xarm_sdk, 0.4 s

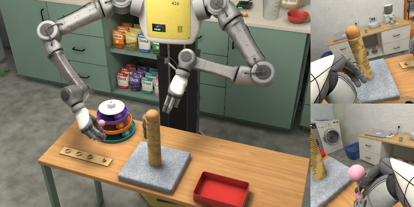R 597 -207 841, -15 57 -81, 97 26 0, 9, tips 16 37 134, 26 61 136, 7 61 135, -11 43 65. L 445 60 930, 5 -32 -95, -100 -9 -2, 46, tips 14 -20 134, 26 -82 136, 7 -82 135, -11 -43 71. Camera 1925 423 1988, -79 -23 -56, -24 97 -4
right.set_servo_cartesian([596.7, -207.2, 841.3, -180.0, -36.0, 104.9])
right.set_gripper_position(71)
right.move_thumb(16.2, 36.5, 134.2)
right.move_index(25.8, 61.3, 135.6)
right.move_middle(6.5, 61.4, 134.9)
right.move_ring(-10.8, 43.5, 65.1)
left.set_servo_cartesian([445.2, 59.9, 929.9, -178.6, -18.8, -85.2])
left.set_gripper_position(375)
left.move_thumb(13.5, -19.8, 133.9)
left.move_index(25.7, -81.7, 135.9)
left.move_middle(7.2, -81.9, 135.4)
left.move_ring(-11.1, -43.3, 70.8)

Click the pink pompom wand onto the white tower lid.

right.set_servo_cartesian([522.8, -214.9, 902.8, -179.7, -35.7, 107.1])
right.set_gripper_position(0)
right.move_thumb(17.2, 50.5, 130.2)
right.move_index(24.6, 53.6, 132.4)
right.move_middle(6.1, 54.9, 132.0)
right.move_ring(-10.9, 44.8, 61.0)
left.set_servo_cartesian([445.1, 59.6, 930.1, -178.5, -18.7, -85.2])
left.set_gripper_position(377)
left.move_thumb(13.5, -19.7, 134.2)
left.move_index(25.7, -81.5, 135.9)
left.move_middle(7.2, -81.8, 135.4)
left.move_ring(-11.1, -43.6, 70.8)
